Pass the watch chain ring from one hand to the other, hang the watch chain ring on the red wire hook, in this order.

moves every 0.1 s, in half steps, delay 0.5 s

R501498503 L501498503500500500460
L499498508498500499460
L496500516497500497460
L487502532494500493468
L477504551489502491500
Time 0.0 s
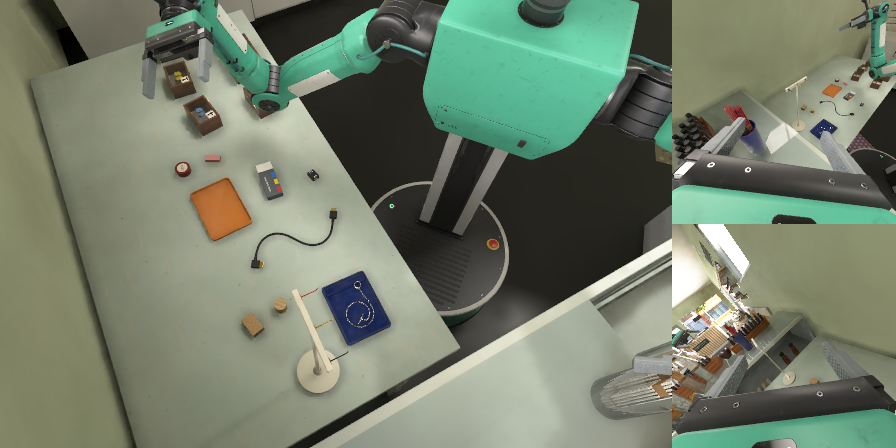C562 R433648394505519402408538503110e461723468 L587636260413546517532527591110e700634314

L468504569484502487500
L460506583481502482500
L454508592480502481500e489454511
L454510593480502481500
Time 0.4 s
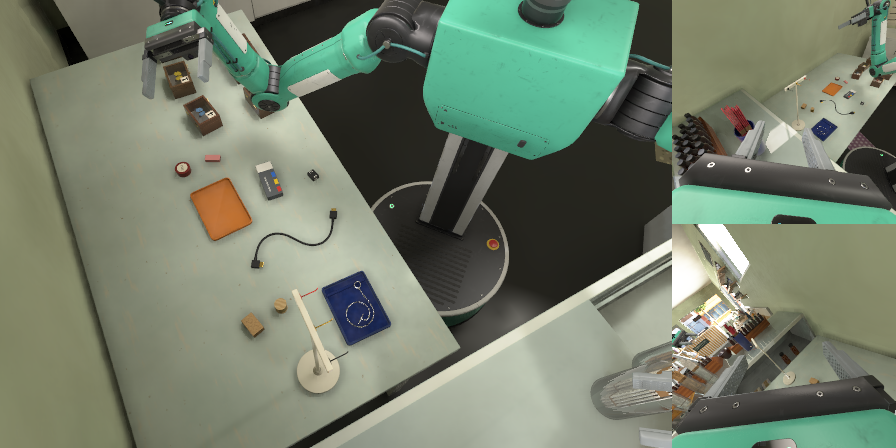C562 R433648394505519402408538503110e461723468 L585637264414549516533529590042e700633314

L455514590480504479500
L453522585480506479500
L450530581481506482500e455446504
L449538579481506482500
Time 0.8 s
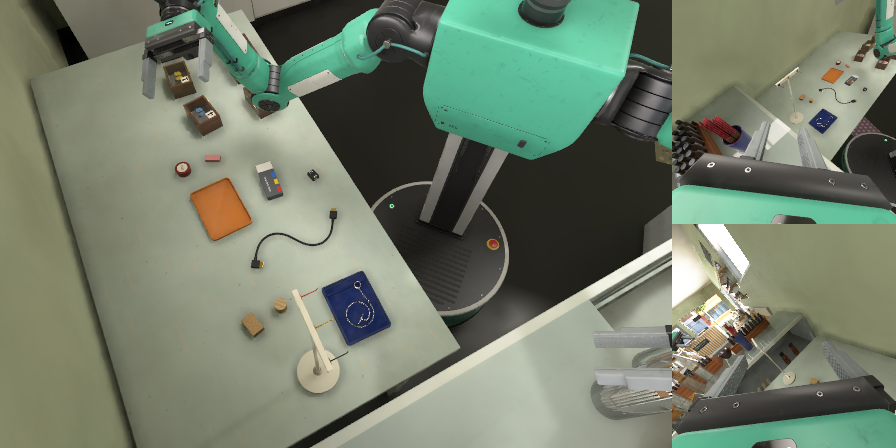C562 R433648394505519402408538503110e461723468 L576638281421560510538537585042e700626317

L449546574484508481500
L449554568486508481500
L449564557490508483500e421460492
L450574549491510484500e415468492
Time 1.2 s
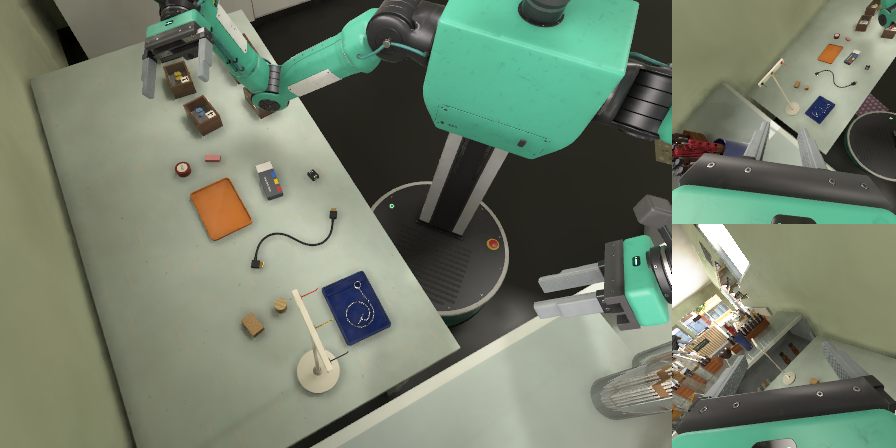C562 R432648394505519402408538503110e461723468 L565643300431572503547543577042e693615318

L453580541493510484500e413482486
L455586536497510486500e412494484
L458588528499510487500
L462592524501508487500
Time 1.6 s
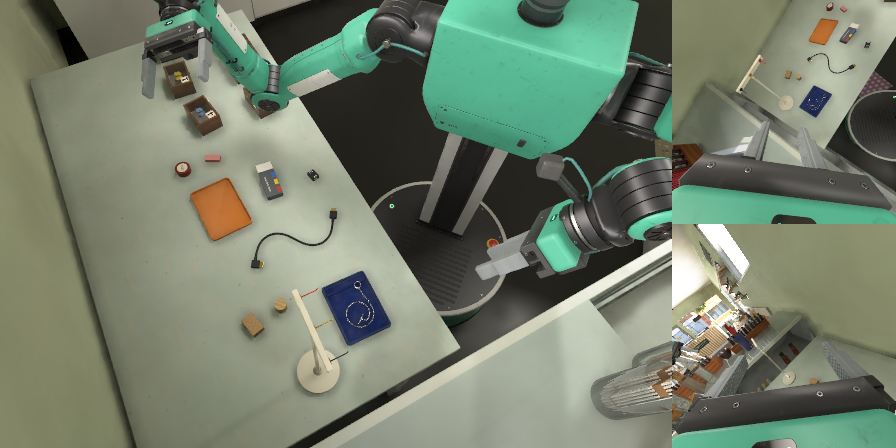C562 R432648394505519402408538503110e461723468 L552657316443582498559543568042e678604318

L464594520501508487500
L467596517503508488500
L467596517503506488500e417534482
L470598516503506488500e415538485
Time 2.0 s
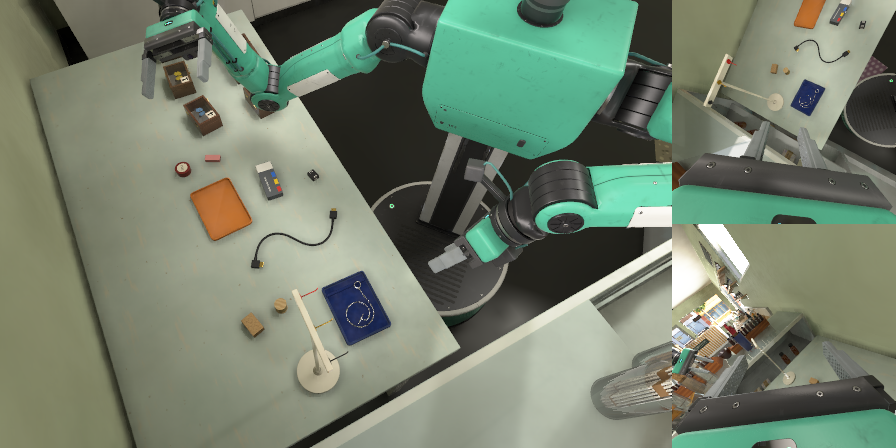C562 R432648394505519402408538503110e461723468 L542674323451587500568538563042e659602315

L472596517503506488500e419546487
L474598517503506488500e420552489
L473598519503506488500e421556492
L474598522503506486500e420562496
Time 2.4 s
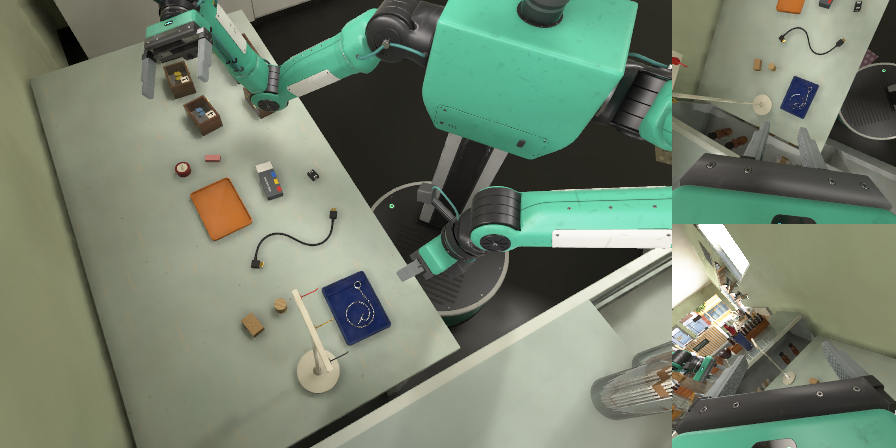C562 R432648394505519402408538503110e461723468 L534696327460592504575530559042e640608310

L474596526503508486500e419562502
L475594531500508485500
L474592537498508484500
L475590542498508484500
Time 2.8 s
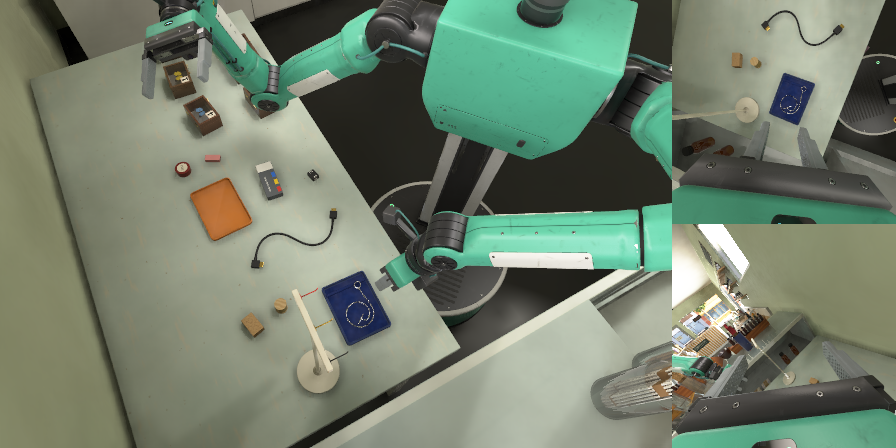C562 R432648394505519402408538503110e461723468 L527718330470595508580521556042e623619308

L475584546496508483500
L475582552493508484500e426586528
L479576546493506486500e453604515
L489568528495504491500e479604504
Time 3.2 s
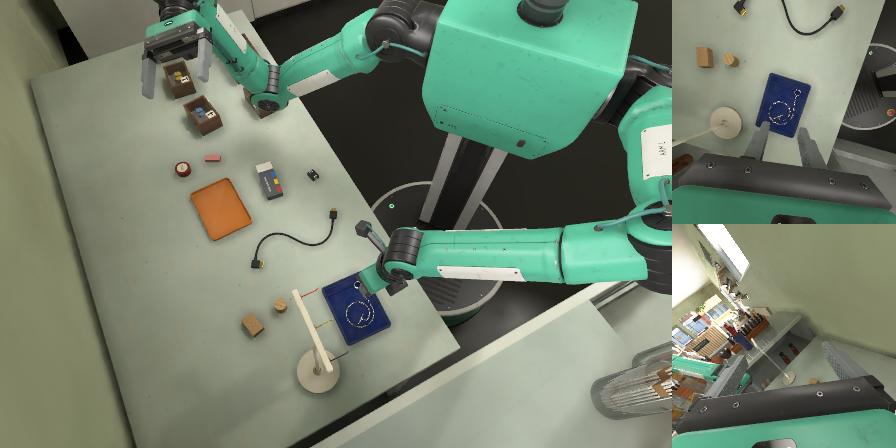C562 R432648394505519402408538503110e461723468 L520742338484598510586508551042e605633311

L497550512e493576501
L502534505e494542504
L502516501
L502504501
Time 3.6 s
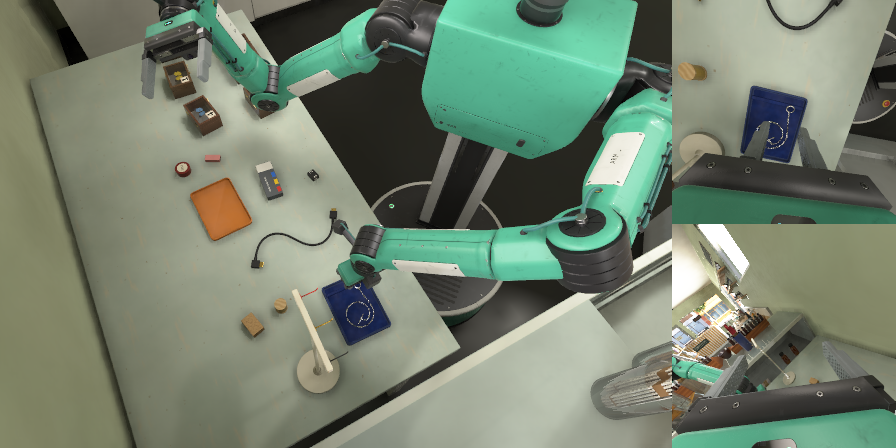C562 R432648395505519402408539503110e461723468 L515758347495600507589501546042e590651316

hold
hold
hold
L502498501
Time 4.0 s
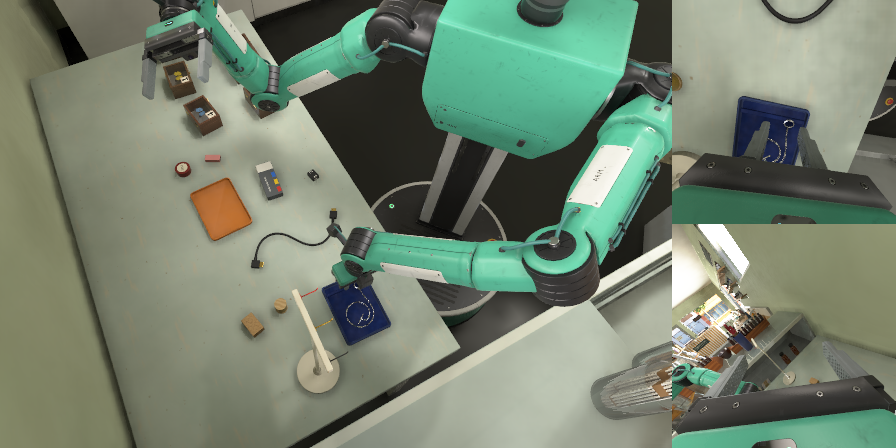C562 R432648394505519402408538503110e462723468 L515767349497600506589500546042e589661316

hold
L504496501
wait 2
L502498501500500500483
L504500501500502500500
L506504502
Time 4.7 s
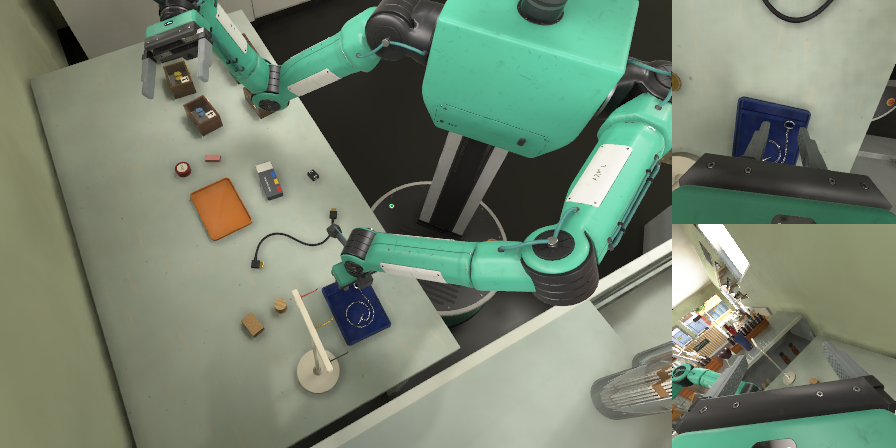C562 R432648394505519402408539503110e462723468 L515767349497600506589500546042e589661316

L506508500500502500500
L506508500
L506508500500502500500
L508508501e505518498
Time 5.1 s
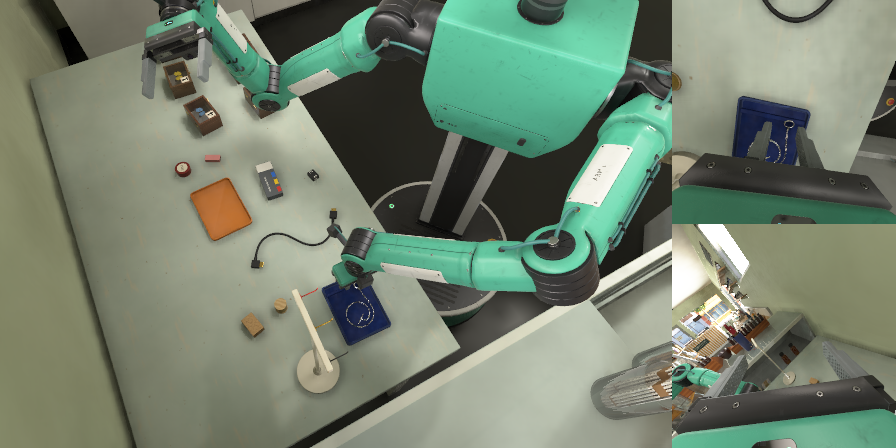C562 R432648394505519402408538503110e462723468 L515767349497600506589500545025e589661316

L509508499500502500500e511528494
L507508499500502500500e510528496
L507508499500502500500e508522497
L506508500500502500500
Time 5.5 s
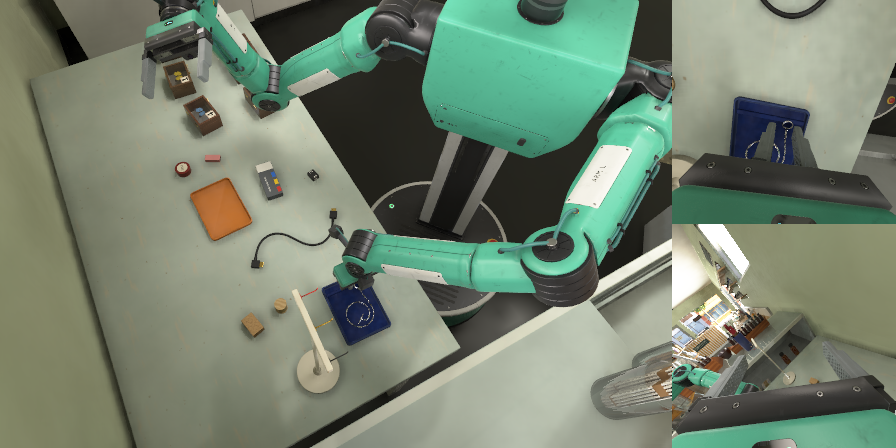C562 R432648394505519402408538503110e462723468 L516769349497600506590500544025e590662316

R504498501 L504508500
L505506498
L505508498
L505508498
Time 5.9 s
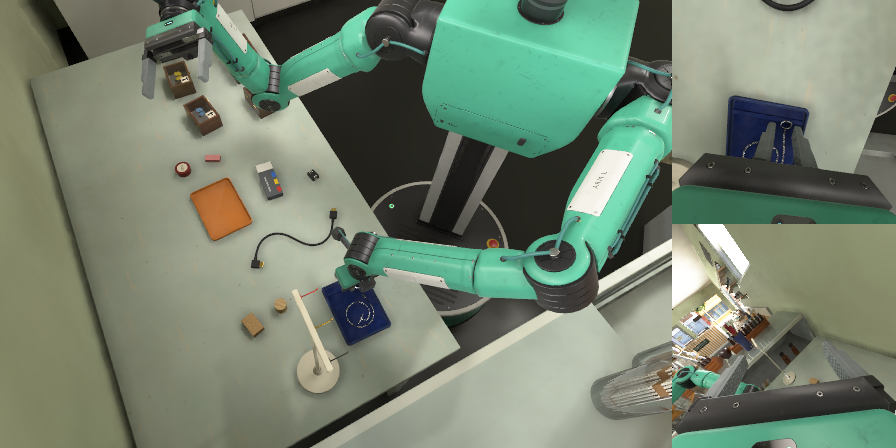C562 R432648394505519402408538503110e462723468 L517771348497600507590500543025e592667315

L504506500
L504504500
L503502499
L503502499
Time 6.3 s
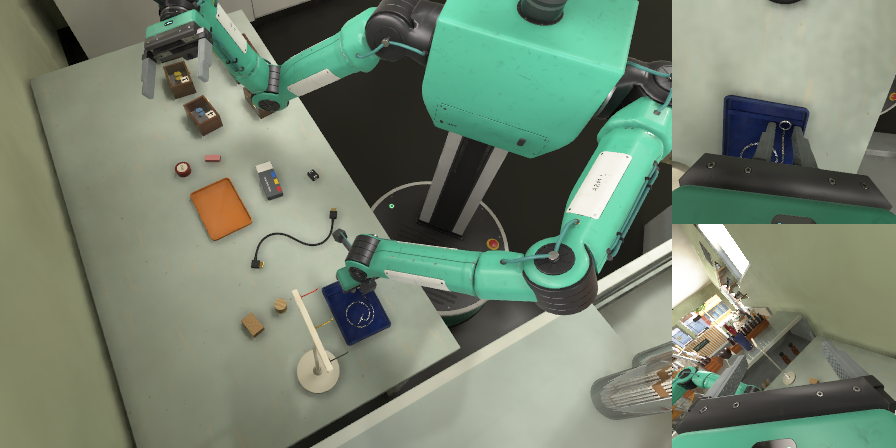C562 R432648394505519402408538503110e462723468 L518773348497600507591500542025e592669314

L504504500
L504504500
L502498501
hold
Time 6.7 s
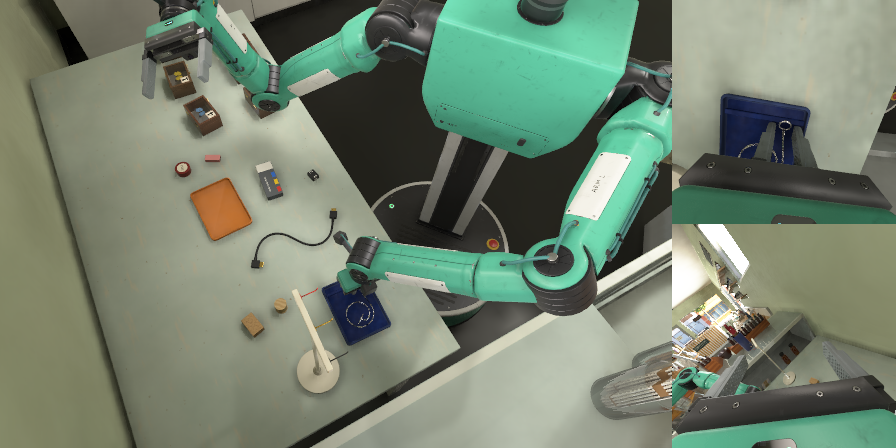C562 R432648394505519402408538503110e462723468 L518775348497600507591500542025e592670315

hold
hold
hold
hold
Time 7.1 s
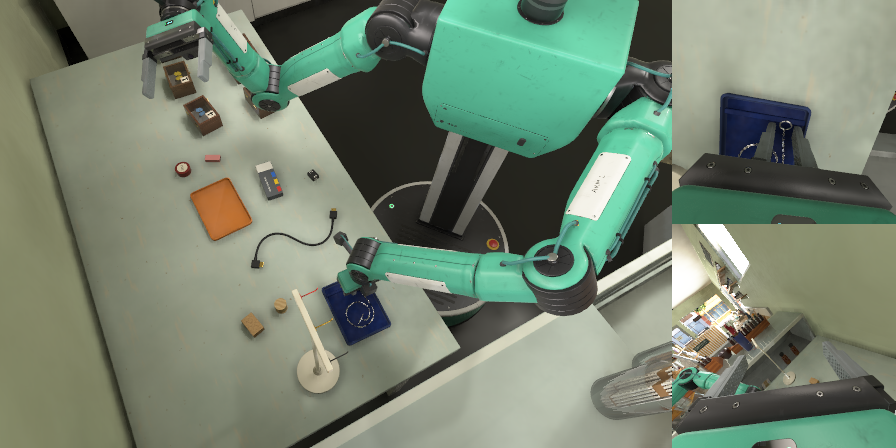C562 R432648394505519402408538503110e462723468 L518775347497600506591500542025e593670314

L502498505
L503498508500500500497
L501498507
hold
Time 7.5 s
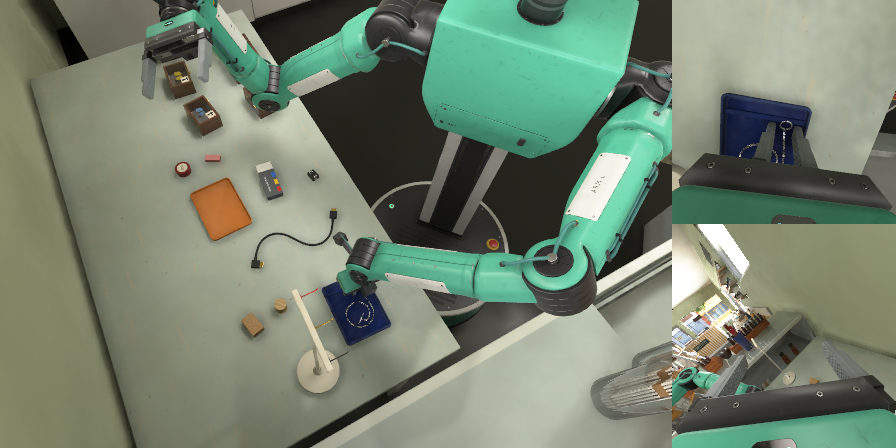C562 R432648394505519402408539503110e462723468 L518775347497600507591500542025e592670315

hold
hold
hold
L504498501500500500497
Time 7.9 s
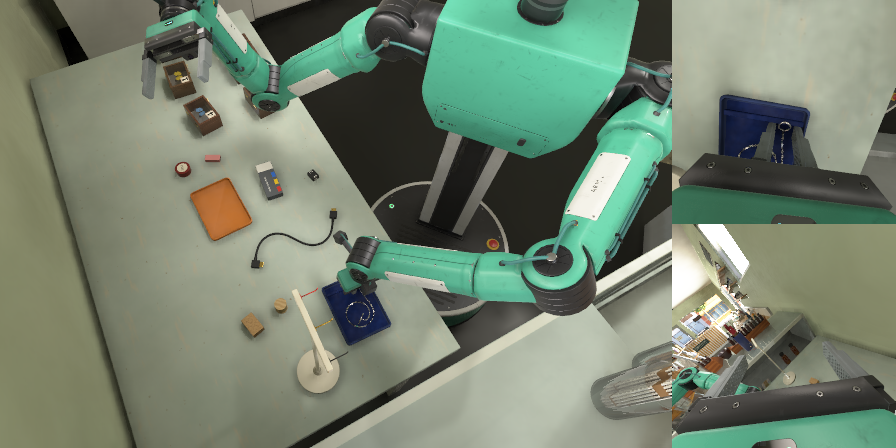C562 R432648394505519402408538503110e462723468 L518775348497600506591500542025e592670315

hold
L502498501500500500497
hold
hold
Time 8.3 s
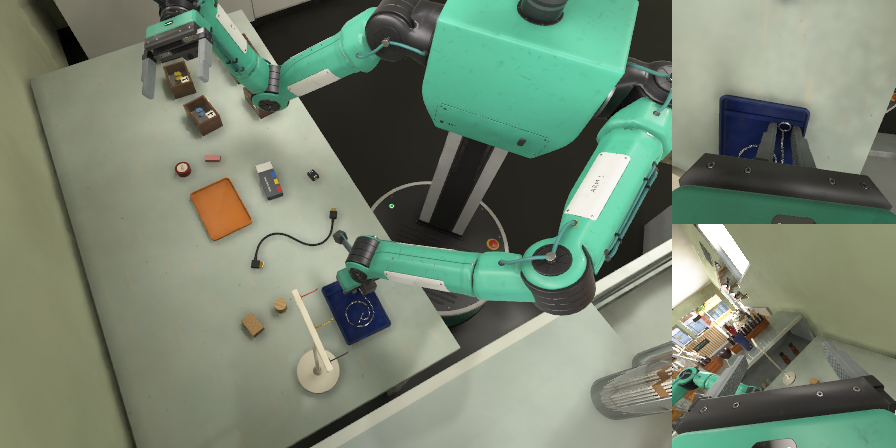C562 R432648394505519402408538503110e462723468 L518775348497600507591500542022e592670315

hold
R510502496503498499460 L502490501
R518506488505496498460 L504482501499500502500
R531514478510494496460 L503468499499500504500
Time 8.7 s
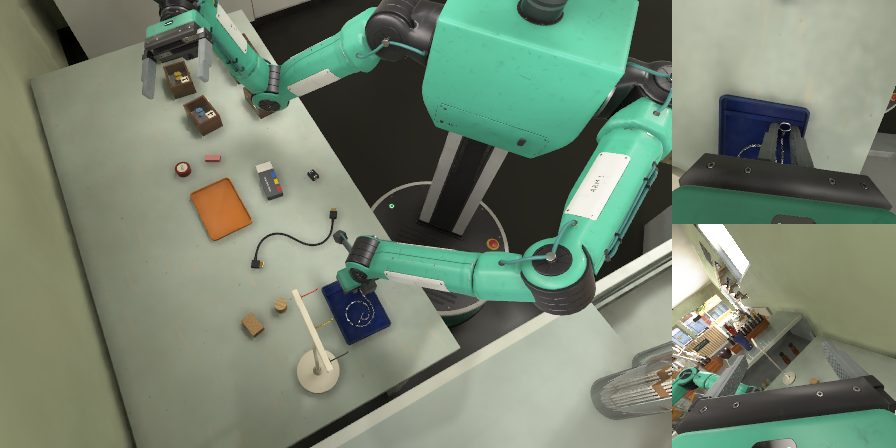C562 R432648394505519402408538503110e462723468 L518775348498600507591499542018e592670315

R543522468517490494460 L503452499497500507500
R558530457522486494460 L501436498495498513500
R570534449525484491477 L500424500493498517500
R580536446526484489500 L501414498493498519500
R583534449526482489500 L501410498492498520500
